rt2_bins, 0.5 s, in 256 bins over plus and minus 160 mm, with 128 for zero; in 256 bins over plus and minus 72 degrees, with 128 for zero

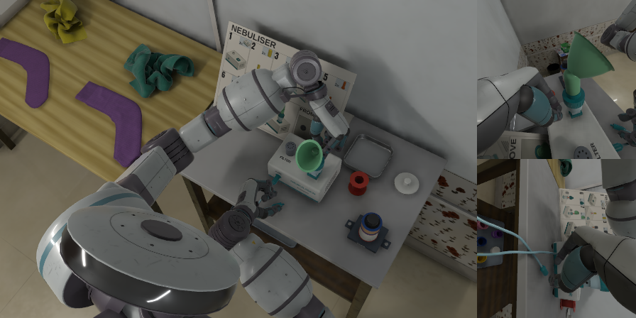R 491 186 825, 63 -31 -71, 51 86 7, 13, tips 21 35 153, 23 81 155, 8 54 93. L 667 165 914, -33 -10 -94, -24 97 -1, 0, tips 20 -47 153, 26 -63 154, 9 -54 87. Base. Camera 102 -289 2220, 26 41 -88, 74 -66 -9

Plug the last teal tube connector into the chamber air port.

0 129 127 129 128 128 128 227 128 128 128 128 128 128 128 128 128 128 128 128 128 128 128 255 128 129 128 128 128 128 128 128 128 128 128 128
